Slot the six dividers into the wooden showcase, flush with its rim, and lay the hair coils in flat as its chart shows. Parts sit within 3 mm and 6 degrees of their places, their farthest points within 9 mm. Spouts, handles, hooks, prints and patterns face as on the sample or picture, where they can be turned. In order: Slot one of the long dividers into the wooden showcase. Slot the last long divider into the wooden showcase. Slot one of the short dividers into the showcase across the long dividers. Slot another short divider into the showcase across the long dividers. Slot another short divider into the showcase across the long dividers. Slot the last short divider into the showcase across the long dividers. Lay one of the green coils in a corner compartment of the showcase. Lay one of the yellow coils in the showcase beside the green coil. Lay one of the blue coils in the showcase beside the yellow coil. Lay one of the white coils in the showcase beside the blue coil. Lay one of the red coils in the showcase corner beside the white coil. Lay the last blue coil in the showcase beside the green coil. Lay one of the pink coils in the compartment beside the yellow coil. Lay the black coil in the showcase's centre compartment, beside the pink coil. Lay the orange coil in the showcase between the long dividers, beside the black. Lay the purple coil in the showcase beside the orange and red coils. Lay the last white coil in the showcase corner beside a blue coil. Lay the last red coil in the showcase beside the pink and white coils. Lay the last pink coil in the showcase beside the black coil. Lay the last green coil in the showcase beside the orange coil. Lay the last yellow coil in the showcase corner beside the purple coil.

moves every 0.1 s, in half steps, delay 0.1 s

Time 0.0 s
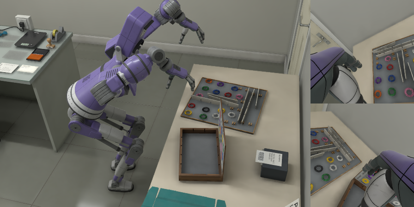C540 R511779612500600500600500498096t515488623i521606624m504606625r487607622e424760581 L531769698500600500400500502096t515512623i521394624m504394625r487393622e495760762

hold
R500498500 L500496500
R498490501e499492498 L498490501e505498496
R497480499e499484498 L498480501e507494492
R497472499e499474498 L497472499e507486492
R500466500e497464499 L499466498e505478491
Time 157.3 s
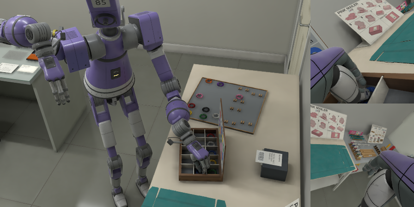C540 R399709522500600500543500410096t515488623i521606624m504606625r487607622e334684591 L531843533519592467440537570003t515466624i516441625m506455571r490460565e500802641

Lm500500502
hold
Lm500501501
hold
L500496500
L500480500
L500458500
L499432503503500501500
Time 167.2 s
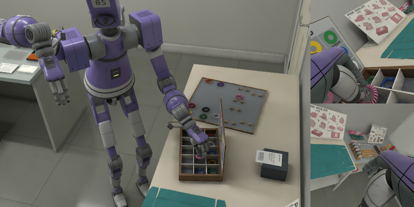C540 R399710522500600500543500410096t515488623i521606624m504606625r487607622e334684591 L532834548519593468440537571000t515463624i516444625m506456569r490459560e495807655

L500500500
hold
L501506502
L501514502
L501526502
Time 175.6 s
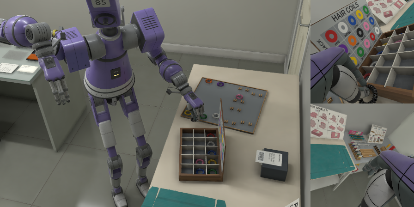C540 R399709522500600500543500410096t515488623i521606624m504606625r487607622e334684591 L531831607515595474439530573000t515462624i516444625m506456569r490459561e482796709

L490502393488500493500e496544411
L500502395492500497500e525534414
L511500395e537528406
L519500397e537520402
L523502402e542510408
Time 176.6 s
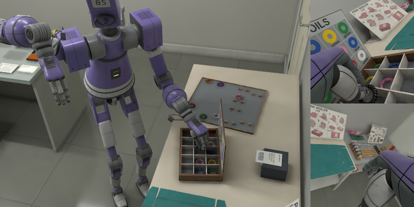C540 R399709522500600500543500410096t515488623i521606624m504606625r487607622e334684591 L533834562519593468440537571000t515462624i516444625m506456569r490459561e490809668

hold
L500512500
L500526500
L499534503
L499532503
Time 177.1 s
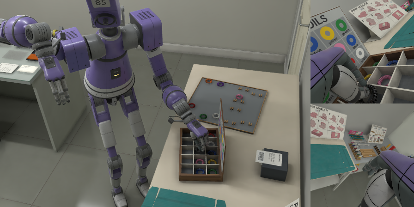C540 R399709522500600500543500410096t515488623i521606624m504606625r487607622e334684591 L533838562519593468440537571000t515462624i516444625m506456569r490459561e490809668

L500526500e501500502
L500518500e508498503
L500512500e506498504
L500508500e501500502
L500504500t500499500i500501500m500500501r500500501
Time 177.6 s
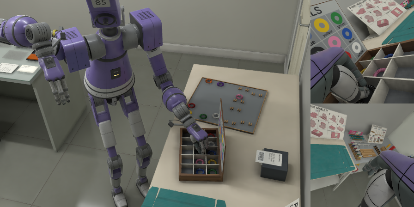C540 R399709522500600500543500410096t515488623i521606624m504606625r487607622e334684591 L533843562519593467440537571000t515462624i516444625m506456569r490459561e490809668

Lt500502500i500498500m500500502r500501503
Lt500504500i500497500m500499503r500501505
Li500497500m500500502
Lm500500502
Lm500500502
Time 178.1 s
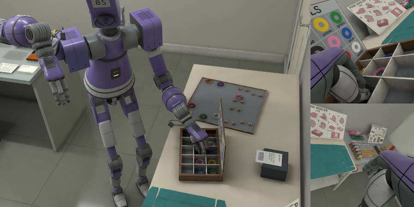C540 R399709522500600500543500410096t515488623i521606624m504606625r487607622e334684591 L533843562519593467440537571003t515466624i516440625m507456572r490460566e490809668

hold
Lm500500501
Lm500501501
hold
L500496500
L500480500
L500458500
L501432502503500501500
L503410505505500502500
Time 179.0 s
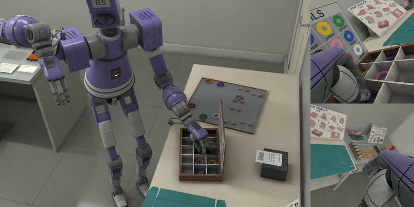C540 R399709522500600500543500410096t515488623i521606624m504606625r487607622e334684591 L533839562519593467440537571003t515466624i516440625m507456574r490460566e491809668

L503394510507500505500e543488488
L503394516510500506500t500501500i500499500
L508402534510500506500
L511414555509500505500
L514436578509502505500i499499500
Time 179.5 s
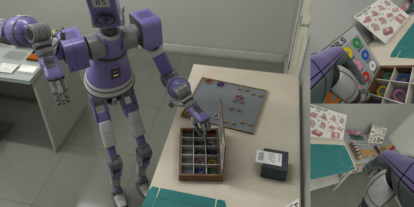C540 R399709522500600500543500410096t515488623i521606624m504606625r487607622e334684591 L534813567515595474438530573004t515467624i516439625m507456574r490460566e500806666

L518458596510502506500
L521482608510500506500
L524494608510500506500
L526500608512500505500
L530500608512500505500
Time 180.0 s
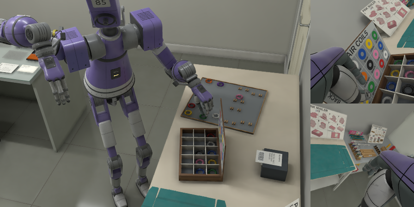C540 R399709522500600500543500410096t515488623i521606624m504606625r487607622e334684591 L539804591511598481438521575005t515467624i515439625m507456574r490460566e507801682

L536500605510500506500
L539500603509500505500
L542500604509500505500
L543502601509500505500
L546500598509500505500
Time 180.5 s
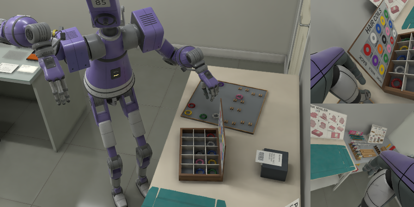C540 R399709522500600500543500410096t515488623i521606624m504606625r487607622e334684591 L549804620506599489437512577005t515467624i515439625m507456574r490460566e504793704

L548500599508500503500
L546500598506500504500
L543502601507500505500
L538500606509500505500
L532500607509500505500
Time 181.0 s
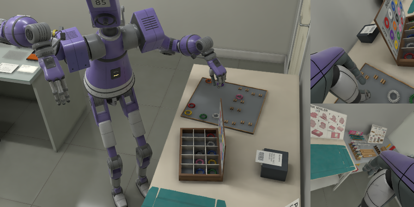C540 R399709522500600500543500410096t515488623i521606624m504606625r487607622e334684591 L561804646502600496437505578005t515467624i515439625m507456574r490460566e499785717

L524500608
L516502610e464490522
L504502609
L494502610502498499500
L487504611
